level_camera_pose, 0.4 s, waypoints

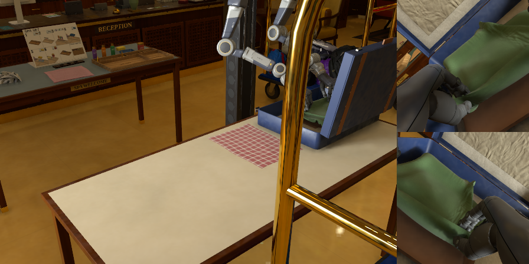R 544 803 1953, 23 97 -4, 70 -20 -68, 5, tips 16 34 124, 21 54 126, 5 54 125, -13 55 122, -28 81 110. L 690 804 2070, 11 98 -16, -52 20 83, 6, tips 17 -40 122, 24 -57 127, 4 -63 124, -13 -57 122, -28 -82 111. Base. Camera 866, -1 43 90, 100 2 0
R636701738523597496570480432005t500500500i500500500m500500500r500500500l500500500 L673701768511598484448520583006t500500500i500500500m500500500r500500500l500500500 B500500500

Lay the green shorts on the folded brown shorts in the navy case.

R635701740521598498571484431037t499488500i499519499m499519500r501517500l500494499 L671702769508599487448516584037t498518502i497485498m500491502r501485499l501508498
